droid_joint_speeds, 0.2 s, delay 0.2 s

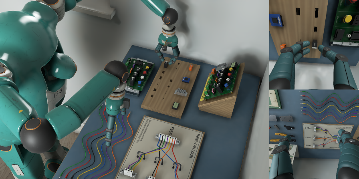R joints 93 66 -65 113 104 -95 -22, 401 -179 262, 0 0 -100, 0 100 0, 126, tips 0 -75 146, 12 74 147, -12 74 147. L joints 87 80 -107 82 107 -57 8, 473 470 60, 4 0 -100, -99 9 -4, 22, tips 0 20 145, 12 -19 147, -12 -19 146. Torso joints 487. Base. Camera 654 -1151 1357, -14 72 -68, 97 24 5

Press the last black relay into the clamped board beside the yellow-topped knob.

[0.00, 0.00, 0.00, 0.00, 0.00, 0.00, 0.00, 0.00, 0.000, 0.000, 0.000, 0.000, 0.000, 0.000, 0.000, 0.000, 0.000, -0.03, -0.04, -0.01, -0.01, -0.03, 0.04, 0.05, 0.88, 0.000, -0.022, 0.005, 0.000, 0.025, 0.000, 0.000, 0.018, 0.005, 0.000, 0.000, 0.000, 0.00]
